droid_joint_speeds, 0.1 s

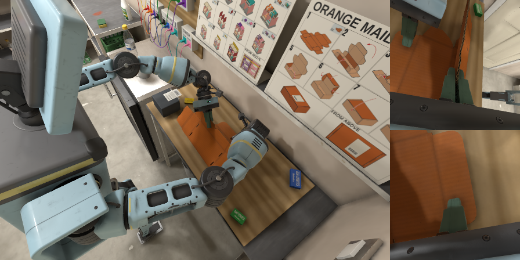R joints 95 26 -90 45 109 -70 -71, 642 -209 910, 4 41 -91, 100 -8 1, 0. L joints 116 -10 -143 41 14 65 103, 550 -115 1010, -28 -68 -68, -95 10 29, 3. Torso joints 480. Base. Camera 194 -477 1713, 34 45 -83, 79 -61 -1

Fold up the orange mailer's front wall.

[0.03, 0.02, 0.00, 0.05, -0.01, 0.00, 0.03, 1.00, -0.10, -0.01, 0.06, -0.19, -0.11, 0.09, 0.02, 1.00, -0.005, 0.000, 0.000, 0.00]
